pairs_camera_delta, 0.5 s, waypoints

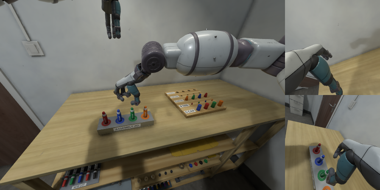R -75 37 483, 0 86 51, -87 -26 43, 26, tips 24 25 134, 25 89 135, 9 54 91. L -136 -298 469, 0 86 52, 41 47 -78, 119, tips 22 14 152, 30 -130 154, 6 -130 154. Base. Camera 1262, 0 -86 -52

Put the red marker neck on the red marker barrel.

R: position x=+181 y=-26 z=+79 rotation rx=-0.2 ry=+0.1 rz=-0.1 grip=-1 thumb thumb_x=+0 thumb_y=+2 thumb_z=-1 index index_x=+0 index_y=+1 index_z=+0 middle middle_x=-1 middle_y=+0 middle_z=+2 | L: position x=+1 y=+0 z=+0 rotation rx=-0.1 ry=+0.0 rz=+0.1 | base forward=+0 left=+0 turn_left=+0.0
